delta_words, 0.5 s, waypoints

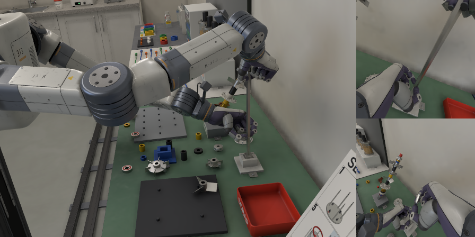R 162 343 913, -25 90 37, 83 0 56, 0, tips 18 35 106, 19 56 108, 7 43 66, -10 40 59, -21 40 53. L 166 520 906, 46 59 -67, -82 0 -57, 1, tips 18 -35 106, 19 -57 107, 7 -44 64, -10 -41 57, -22 -41 52. Camera 612, -4 43 90, 100 9 0

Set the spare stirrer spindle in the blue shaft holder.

R up 25 tipaway 0t501508496i502492496m500501497r500501498l500501498 L up 24 close 1t501492496i501507496m500499499r500498499l500500500
